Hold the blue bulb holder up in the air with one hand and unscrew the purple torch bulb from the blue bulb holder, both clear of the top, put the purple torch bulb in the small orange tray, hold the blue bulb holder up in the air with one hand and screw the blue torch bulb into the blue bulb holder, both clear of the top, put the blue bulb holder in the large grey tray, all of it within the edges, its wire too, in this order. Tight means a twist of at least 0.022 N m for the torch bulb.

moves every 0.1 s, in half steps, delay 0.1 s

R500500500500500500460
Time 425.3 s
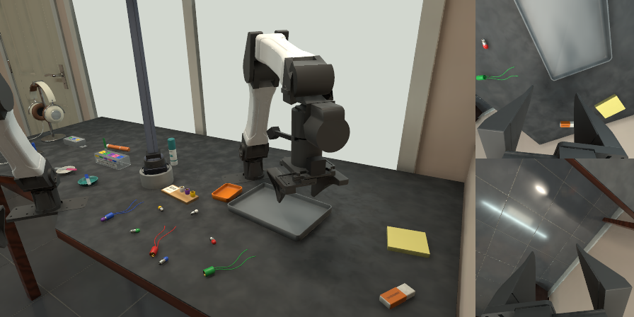C522 R383583361501600502597499525075 L525585399499600501597501526075

R504498502498490500460
R512494505494476501460
R527492517492456501500
R543490530492438503500
R564486550490418501500
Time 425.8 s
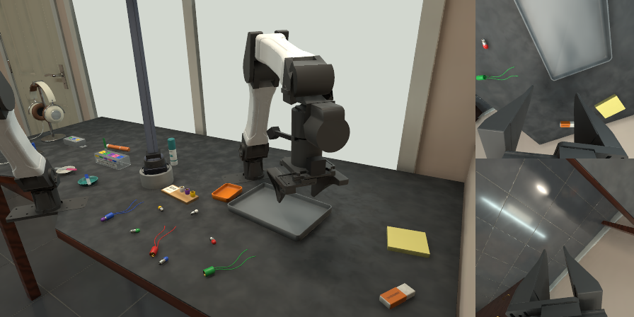C522 R386584363500600502593500537031 L525585399498600501597501526075

R578482567490402501500
R583484584490390501500
R582488596490380501500
R575498599490376501500
R565506600490374501500
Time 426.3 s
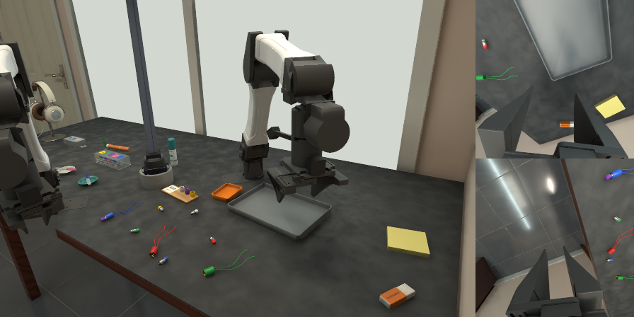C522 R403583381499600499553501585031 L525585399499600501597501526075

R557516598490374499500
R549524597490374499500
R541532598490374499500
R531542599490374499500
R519548598490376499500
